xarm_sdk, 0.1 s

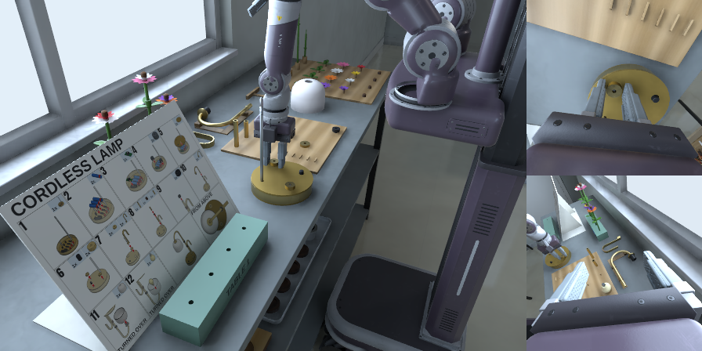R 606 -145 1122, 30 82 -49, 94 -34 -1, 94. L 382 245 849, -1 0 -100, -99 -11 1, 30. Base. Camera -8 1106 1421, 37 -75 -55, -90 -44 0
right.set_servo_cartesian([605.7, -145.4, 1122.3, -179.2, -60.9, 69.3])
right.set_gripper_position(850)
left.set_servo_cartesian([381.8, 245.2, 848.8, 179.6, 0.2, -83.7])
left.set_gripper_position(274)
base.move(0.0, 0.0, 0.0)

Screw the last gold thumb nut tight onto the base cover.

right.set_servo_cartesian([605.6, -145.4, 1122.4, -179.1, -60.9, 69.2])
left.set_servo_cartesian([381.7, 244.7, 848.1, 179.6, 0.2, -58.2])
base.move(0.1, 0.0, 0.0)
